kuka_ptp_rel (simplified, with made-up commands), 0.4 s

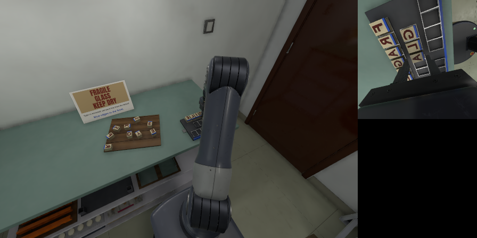R joints 35 44 77 0 59 -125, 472 -292 911, 0 1 -100, -100 2 0, 46. Torso joints 496. Base. Head -26 47. Camera 12 117 1522, 61 -30 -73, -45 -90 0

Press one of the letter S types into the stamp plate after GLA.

PTP_REL {A1 -9.25, A2 -2.53, A3 0.23, A4 -0.03, A5 2.17, A6 22.43}
